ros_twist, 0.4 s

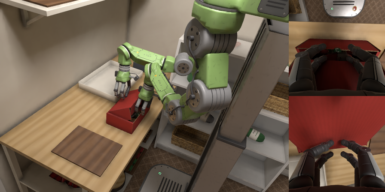R 464 -60 123, -9 20 -97, 2 98 20, 16, tips 18 -14 145, 18 18 146, -18 18 146, -18 -18 147. L 327 -50 96, 10 -4 -99, 2 100 -3, 55, tips 19 36 146, 18 -36 146, -18 -36 147, -18 36 146. Base. Camera 43 831 854, 25 -77 -59, -91 -39 13

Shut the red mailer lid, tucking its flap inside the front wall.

right_twist: {linear: {x: -0.019, y: 0.000, z: -0.036}, angular: {x: 0.02, y: -0.21, z: -0.05}}
right_gripper: {position: 0.023}
right_thumb: {thumb_x: 0.000, thumb_y: -0.005, thumb_z: 0.003}
right_index: {index_x: 0.000, index_y: 0.000, index_z: 0.000}
right_middle: {middle_x: 0.000, middle_y: 0.000, middle_z: 0.000}
right_ring: {ring_x: 0.000, ring_y: 0.000, ring_z: 0.000}
left_twist: {linear: {x: -0.043, y: 0.000, z: 0.003}, angular: {x: 0.00, y: -0.08, z: 0.00}}
left_gripper: {position: 0.055}
left_thumb: {thumb_x: 0.000, thumb_y: 0.000, thumb_z: 0.000}
left_index: {index_x: 0.000, index_y: 0.000, index_z: 0.000}
left_middle: {middle_x: 0.000, middle_y: 0.000, middle_z: 0.000}
left_ring: {ring_x: 0.000, ring_y: 0.000, ring_z: 0.003}
cmd_vel: {linear: {x: 0.000, y: 0.000}, angular: {z: 0.000}}
